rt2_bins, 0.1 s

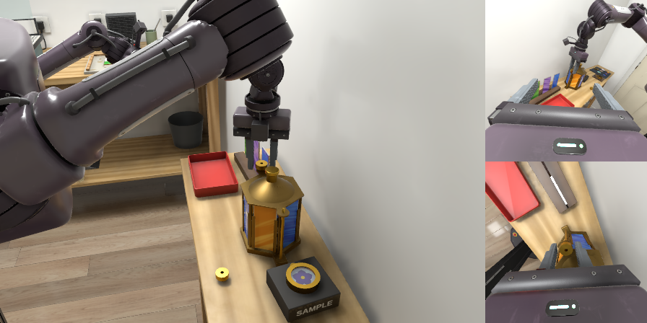R 511 -23 1003, 0 0 -100, 80 -60 1, 35. L 428 298 1106, 41 -90 -14, -89 -43 17, 110. Base. Camera 148 -655 1449, 38 76 -52, 89 -45 -1

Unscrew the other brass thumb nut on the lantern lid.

0 128 128 128 128 128 128 255 128 128 128 128 128 128 0 128 128 128
